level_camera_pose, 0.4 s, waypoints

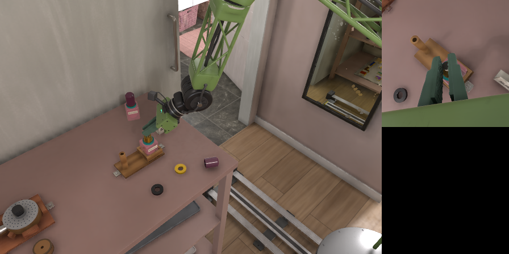R -164 731 735, -74 67 -4, -6 0 100, 11. Base. Camera 1689, 0 69 72, 100 0 0
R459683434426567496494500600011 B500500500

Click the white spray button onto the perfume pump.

R459681434427568496494500600000
